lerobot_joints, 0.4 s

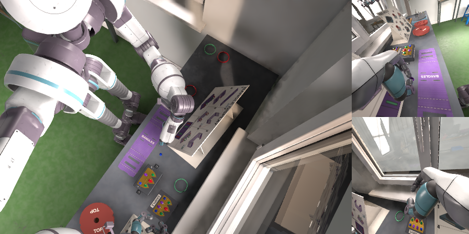R joints -6 126 -44 119 77 36 73, 461 -497 305, 19 68 -71, 97 -26 0, 12, tips 24 35 133, 26 81 135, 9 54 93. L joints 22 12 -42 114 48 -88 -26, 360 -137 78, -24 -2 -97, -10 99 1, 0, tips 24 -43 133, 27 -69 136, 9 -55 84. Torso joints 548. Camera 513 -391 1420, -9 26 -96, 96 29 -1
{"right_j1.pos": -6.3, "right_j2.pos": 126.2, "right_j3.pos": -43.5, "right_j4.pos": 118.5, "right_j5.pos": 77.4, "right_j6.pos": 36.4, "right_j7.pos": 73.3, "right_grip.pos": 10, "right_thumb_x.pos": 24.3, "right_thumb_y.pos": 35.5, "right_thumb_z.pos": 132.9, "right_index_x.pos": 25.9, "right_index_y.pos": 80.7, "right_index_z.pos": 135.2, "right_middle_x.pos": 8.8, "right_middle_y.pos": 54.4, "right_middle_z.pos": 92.9, "left_j1.pos": 21.8, "left_j2.pos": 12.1, "left_j3.pos": -42.0, "left_j4.pos": 114.0, "left_j5.pos": 47.8, "left_j6.pos": -87.9, "left_j7.pos": -25.9, "left_grip.pos": 0, "left_thumb_x.pos": 24.1, "left_thumb_y.pos": -42.6, "left_thumb_z.pos": 133.5, "left_index_x.pos": 27.3, "left_index_y.pos": -68.6, "left_index_z.pos": 135.6, "left_middle_x.pos": 8.8, "left_middle_y.pos": -54.7, "left_middle_z.pos": 84.2, "t1.pos": 548.0}

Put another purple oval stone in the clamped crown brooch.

{"right_j1.pos": -6.3, "right_j2.pos": 126.1, "right_j3.pos": -43.7, "right_j4.pos": 118.5, "right_j5.pos": 77.3, "right_j6.pos": 36.7, "right_j7.pos": 73.4, "right_grip.pos": 10, "right_thumb_x.pos": 24.5, "right_thumb_y.pos": 35.6, "right_thumb_z.pos": 132.9, "right_index_x.pos": 25.9, "right_index_y.pos": 80.9, "right_index_z.pos": 135.6, "right_middle_x.pos": 8.8, "right_middle_y.pos": 54.4, "right_middle_z.pos": 93.0, "left_j1.pos": 30.5, "left_j2.pos": 7.2, "left_j3.pos": -54.4, "left_j4.pos": 107.0, "left_j5.pos": 46.6, "left_j6.pos": -81.6, "left_j7.pos": -17.8, "left_grip.pos": 0, "left_thumb_x.pos": 24.1, "left_thumb_y.pos": -44.6, "left_thumb_z.pos": 132.5, "left_index_x.pos": 27.8, "left_index_y.pos": -66.5, "left_index_z.pos": 134.5, "left_middle_x.pos": 8.8, "left_middle_y.pos": -54.8, "left_middle_z.pos": 84.3, "t1.pos": 548.2}
